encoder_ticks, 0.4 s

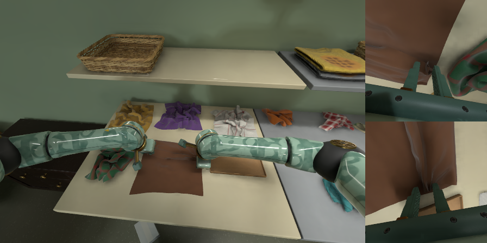R joints 70 20 -97 97 71 -85 19, 461 -35 846, 30 7 -95, 95 1 31, 26. L joints 63 45 -87 107 69 -83 93, 469 204 849, 31 0 -95, 0 100 -1, 26. Torso joints 369. Base. Head 6 46. Camera 136 8 1407, 69 7 -72, 10 -100 0
2845,2276,947,3148,2854,1078,2263,26,2770,2564,1053,3263,2832,1105,3106,26,369,0,0,2048,2112,2569

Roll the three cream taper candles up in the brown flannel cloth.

2854,2281,949,3167,2866,1062,2276,26,2778,2572,1056,3282,2844,1089,3117,26,369,0,0,2048,2112,2570
